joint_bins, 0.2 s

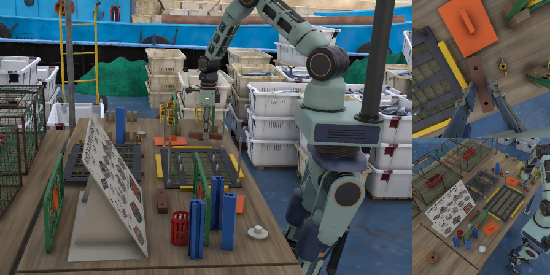R joints 40 52 -6 96 9 33 -47, 403 -363 58, 0 0 -100, -6 -100 0, 27. Torso joints 443. Base. Camera 448 1651 681, -2 -95 -31, -100 1 4

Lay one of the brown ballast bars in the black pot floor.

97 120 112 135 147 133 191 3 128 128 128 128
